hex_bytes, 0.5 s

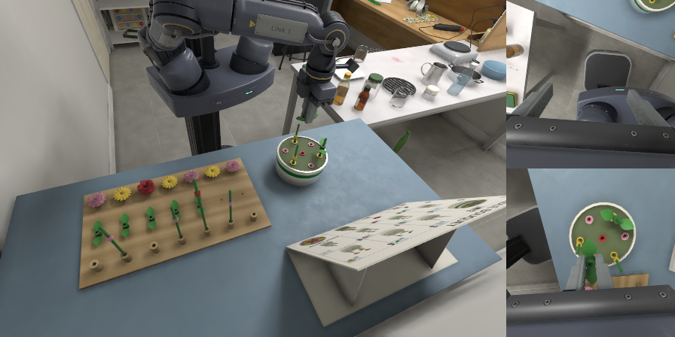R 178 430 562, 0 100 0, 35 0 -94, 14. L 193 281 840, 0 100 0, -81 0 -59, 110. Camera 632, 4 76 64, 100 -6 0

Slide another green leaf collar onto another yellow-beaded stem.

7FC764862800800800FFF800800800800800800000
